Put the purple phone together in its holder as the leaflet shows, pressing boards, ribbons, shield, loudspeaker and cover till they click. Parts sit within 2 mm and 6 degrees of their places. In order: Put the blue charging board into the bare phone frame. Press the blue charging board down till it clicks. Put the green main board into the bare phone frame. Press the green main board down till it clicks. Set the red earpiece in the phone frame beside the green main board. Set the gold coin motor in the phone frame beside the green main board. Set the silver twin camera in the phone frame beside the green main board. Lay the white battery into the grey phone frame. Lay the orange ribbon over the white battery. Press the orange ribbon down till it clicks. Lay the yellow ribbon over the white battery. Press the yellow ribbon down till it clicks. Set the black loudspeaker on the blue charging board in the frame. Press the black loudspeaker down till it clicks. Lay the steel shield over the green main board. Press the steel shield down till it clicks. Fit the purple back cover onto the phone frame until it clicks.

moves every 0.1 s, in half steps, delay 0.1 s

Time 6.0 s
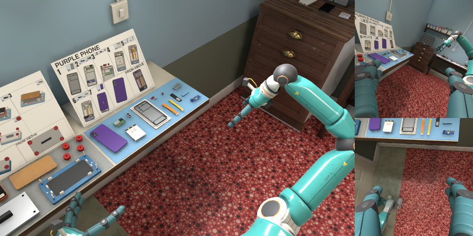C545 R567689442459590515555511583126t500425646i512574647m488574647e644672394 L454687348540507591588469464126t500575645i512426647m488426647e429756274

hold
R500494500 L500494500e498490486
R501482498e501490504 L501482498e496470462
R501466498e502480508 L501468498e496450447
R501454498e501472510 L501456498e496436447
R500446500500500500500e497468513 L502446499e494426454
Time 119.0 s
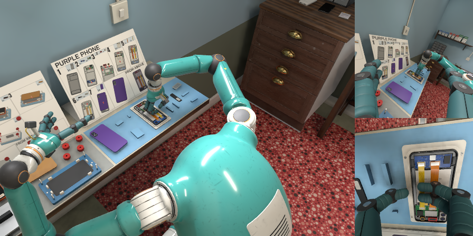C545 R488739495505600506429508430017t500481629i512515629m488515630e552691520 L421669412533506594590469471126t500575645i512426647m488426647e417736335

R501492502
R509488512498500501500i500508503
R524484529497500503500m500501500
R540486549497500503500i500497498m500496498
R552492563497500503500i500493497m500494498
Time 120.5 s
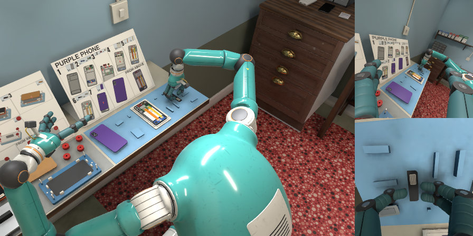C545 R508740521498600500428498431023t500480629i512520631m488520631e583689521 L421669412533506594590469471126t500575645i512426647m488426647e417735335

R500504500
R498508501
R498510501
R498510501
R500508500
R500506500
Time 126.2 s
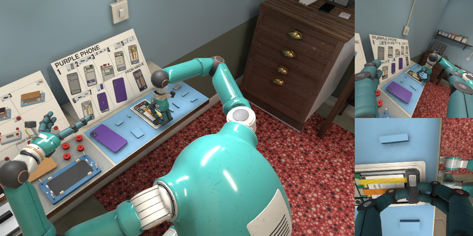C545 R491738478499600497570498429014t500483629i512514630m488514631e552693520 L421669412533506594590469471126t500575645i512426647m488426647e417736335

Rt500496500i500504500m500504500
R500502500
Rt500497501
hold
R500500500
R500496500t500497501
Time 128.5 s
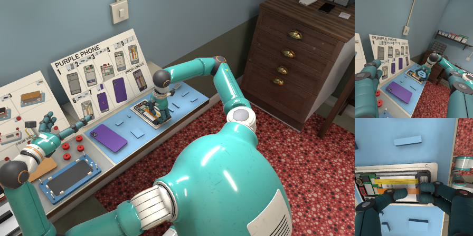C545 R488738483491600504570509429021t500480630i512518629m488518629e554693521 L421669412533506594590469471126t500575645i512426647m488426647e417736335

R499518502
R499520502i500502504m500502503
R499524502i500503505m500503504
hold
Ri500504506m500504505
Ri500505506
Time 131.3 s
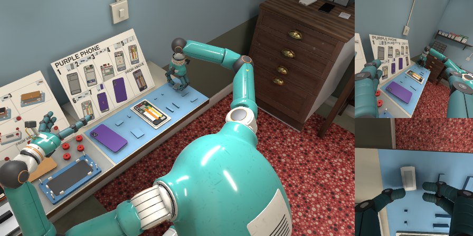C545 R510737538497600498578501437030t500476630i512523631m488523631e583692521 L421669412533506594590469471126t500575645i512426647m488426647e417736335

R504506509
hold
R500500500
hold
hold
R498504501
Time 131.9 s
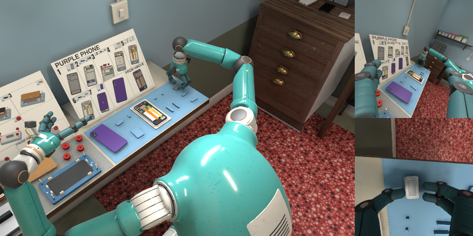C545 R511738541498600498579501438030t500476630i512523631m488523631e583693521 L421669412533506594590469471126t500575645i512426647m488426647e417736335

R496508501498500501500
R497510503
R499510502
hold
R499504498e504494499
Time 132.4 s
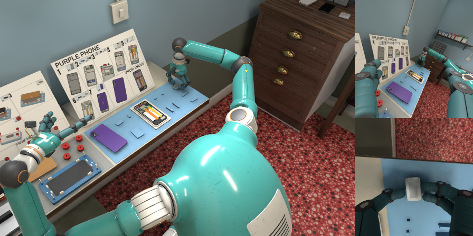C545 R511740542497600497579500438030t500476630i512523631m488523631e582693522 L421669412533507594590469471126t500575645i512426647m488426647e417736335

hold
hold
hold
hold
Rt500502500i500496500m500495500
Rt500503500i500495500
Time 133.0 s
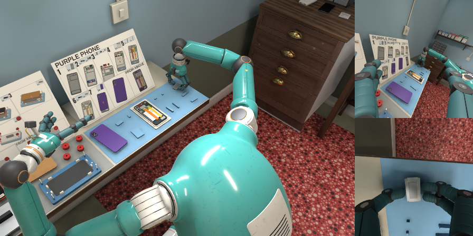C545 R511740541497600497579500438030t500476630i512523631m488523631e582693522 L421669412533506594590469471126t500575645i512426647m488426647e418736335

Rt500503500i500495500m500495500
Rt500504500i500495500m500495500
Ri500495500m500495500
Rt500501500i500498500m500498500
Rt500501499i500499499m500498499
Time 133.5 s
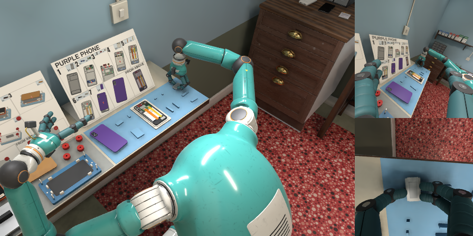C545 R511740541497600497579500438021t500479631i512517631m488517632e582693522 L421669412533506594590469471126t500575645i512426647m488426647e418735335

Rt500502497i500498498m500497498
hold
Rt500504498i500496499m500496498
hold
hold
R500488500
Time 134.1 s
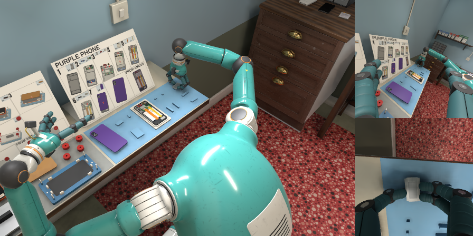C545 R511740541497600497579500438021t500479630i512517631m488517631e582693522 L421669412533506594590469471126t500575645i512426647m488426647e418735335

R498476499
R486474487500502500500
R474482474500504500500
R457486455500506500500
R445490442499506498500
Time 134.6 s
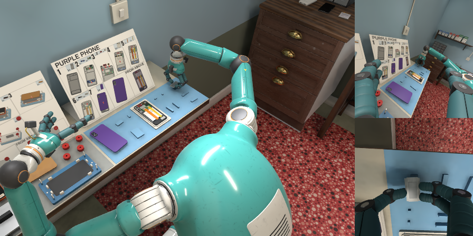C545 R507735537497600497578500437021t500479630i512517631m488517631e580692522 L421669412533507594590469471126t500575645i512426647m488426647e418735335

R437492432499506498500e441498503
R431494427
R431498425500504500500
R431502425498506501500
R431504427498506501500
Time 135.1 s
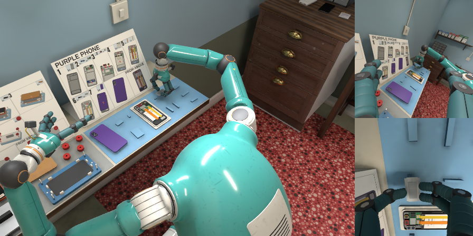C545 R490734519499600496575499433021t500479630i512517631m488517631e564692522 L421669412533507594590469471126t500575645i512426647m488426647e417735335

R432506429500504500500e424502487
R440510437500504500500e436500486
R454512450498506501500
R471510468
R483510482500502500500
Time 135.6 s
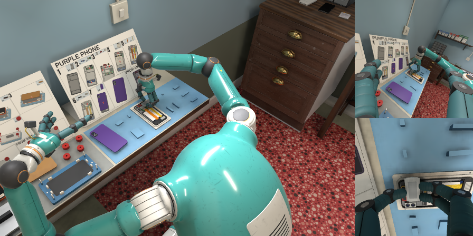C545 R474736502499600495571497430021t500479630i512517631m488517631e547694519 L421669412533507594590469471126t500575645i512426647m488426647e417735335

R492506492500502500500
hold
R500500500
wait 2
R500502500
R502504499502500499500
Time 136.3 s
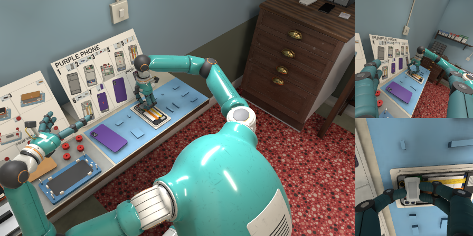C545 R473737501499600495570497429021t500479630i512517631m488517631e544695518 L421669412533506594590469471126t500575645i512426647m488426647e417736335

R501506498504500499500
hold
R500504500
hold
R500502500
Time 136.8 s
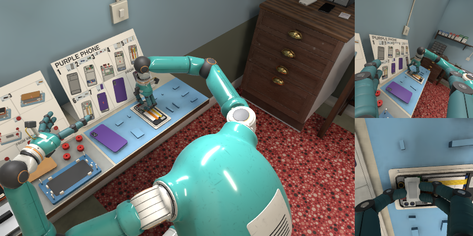C545 R473738500500600497570498429021t500479630i512517631m488517631e544695518 L421669412533506594590469471126t500575645i512426647m488426647e417736335

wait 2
Rt500502499i500498499m500498499
Rt500500499i500499500m500499500
Rt500498500i500502500m500502500
Rt500497500i500503500m500503500
Rt500495500i500505500m500505500
Rt500497500
Ri500503500m500503500
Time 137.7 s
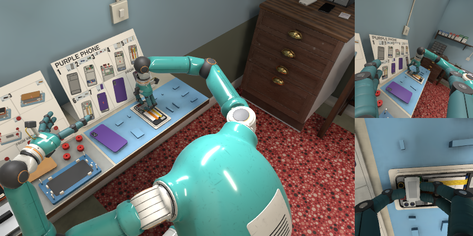C545 R473739500500600497570498429026t500476630i512519631m488519631e544695518 L421669412533506594590469471126t500575645i512426647m488426647e417736335

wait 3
R500498500
R500496500
R493492506503500503500t500501500i500502500m500502500
R482490519509500510500m500501500
R477492525510500514500t500502500i500501500
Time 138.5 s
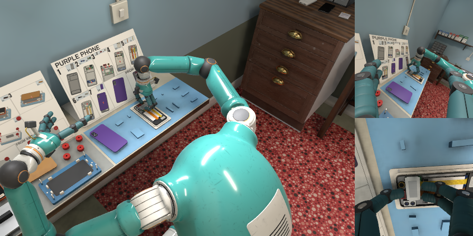C545 R472738501499600497570499429031t500474630i512522631m488522631e544695518 L421669412533506594590469471126t500575645i512426647m488426647e417736335

R480498520507500513500
R489502513506500509500
R495500505503500503500
hold
hold
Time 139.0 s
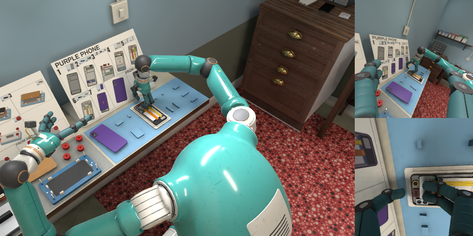C545 R468737505490599504570509429030t500476630i512523631m488523631e544695518 L421669412533506594590469471126t500575645i512426647m488426647e417736335

hold
R500504500
R502508499
R502508499
R500508500
R500510500
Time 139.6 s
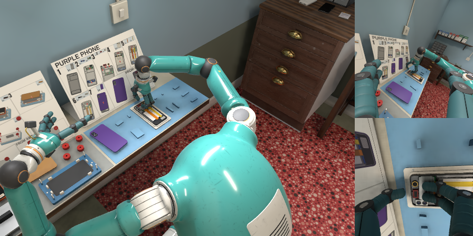C545 R468738505491599504570509429029t500476630i512522630m488522631e545695518 L421669412533506594590469471126t500575645i512426647m488426647e417736335

R500512500
R499514502
R499516502m500502501
R499518502i500502502
R499520502i500502503m500502502
R499522502
R499524502i500503504m500503503
R499528502
R499530502i500504505m500504504
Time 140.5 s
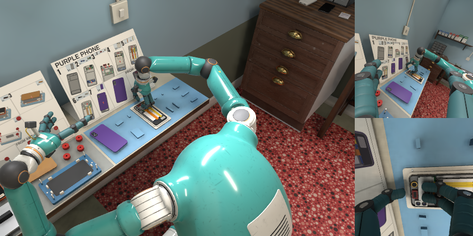C545 R468738505491600503570509429028t500476630i512521628m488521628e545696518 L421669411533506594590469471126t500575645i512426647m488426647e417736335

hold
Ri500505506m500505505
Ri500505507
Ri500506507m500506506
R499530502i500506507
R499534502i500507507m500506506
R499538502i500507507m500507506
R499540502i500508508
R499542502m500507506
Rm500508507
Ri500509508
Ri500510509m500509507
hold
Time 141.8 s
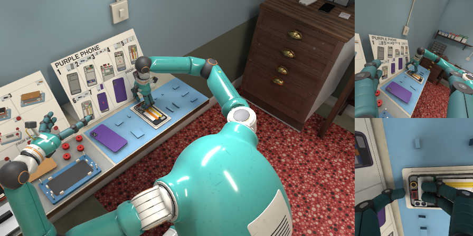C545 R469738505491600503570508429028t500476630i512521629m488521630e545696518 L421669411533506594590469471126t500575645i512426647m488426647e417736335

R497540503i500511509m500510507
R497530503
R499516502i500511509m500510507
R499504502i500511508m500510506
R500492500e504490501
R501482498i500509504m500507502e502484499
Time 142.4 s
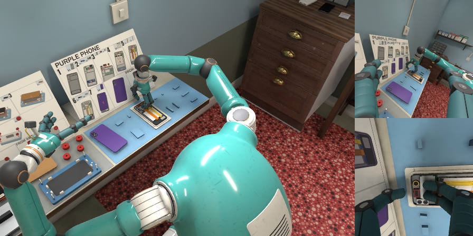C545 R468737505491600503570508429032t500476630i512525635m488526635e544695518 L421669412533507594590469471126t500575645i512426647m488426647e417736335

R501474498i500506502m500503500e504482499
R500480500i500497497m500494496e502490499
Ri500492494m500492495
Ri500492494
R500498500
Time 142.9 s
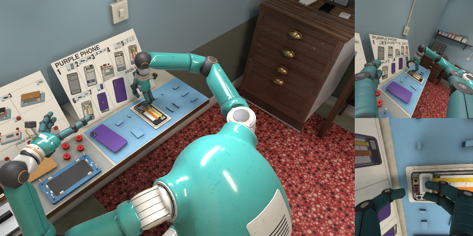C545 R468733505491599504570509429033t500476630i512527634m488525632e544692518 L421669412533507594590469471126t500575645i512426647m488426647e417736335

hold
Rt500495506i500505505m500505505
Rt500481514i500521514m500521514
Rt500461517i500539516m500539516
Rt500459511i500543510m500544510
hold
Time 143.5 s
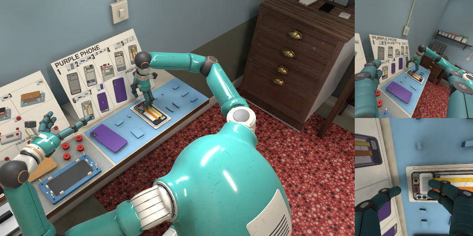C545 R468733505491599504570509429066t500459643i512543645m488542644e544692518 L421669412533506594590469471126t500575645i512426647m488426647e417736335

Rt500482498i500518498
Ri500510498
Rt500490497i500506498
R497500503t500497497i500498499m500496499
R497496503t500507497i500487500m500489499
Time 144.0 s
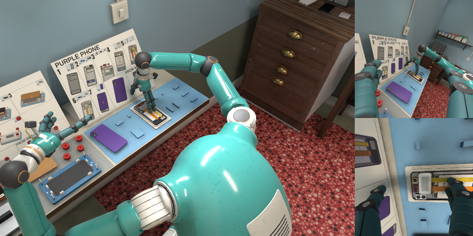C545 R469733505491600504570509429126t500432648i512576646m488573647e544692518 L421669412533506594590469471126t500575645i512426647m488426647e417736335

R496490501500502500500i500487501m500489500
R490486486500514500500t500509499i500488500m500489500
R482486470499528498500t500506500i500489500m500488500
R470488450499540498500t500506500i500489500m500488500
R462490434498550499500t500505500i500489500m500489500
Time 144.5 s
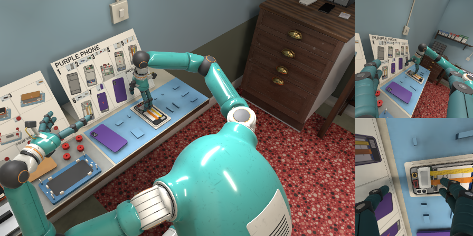C545 R466730502492600504562508422101t500441645i512559647m488558647e541691517 L421669412533506594590469471126t500575645i512426647m488426647e417736335

R455492425498558499500t500505500i500489500m500488500e435480463
R452496420495562497500t500506500i500489500m500489500e435466457
R451498418496564499500t500507500i500490500m500495500e436468455
R454500419496564499500t500509500i500495500m500496500e436486453
R454500419494562502500t500509500i500497500e441490449
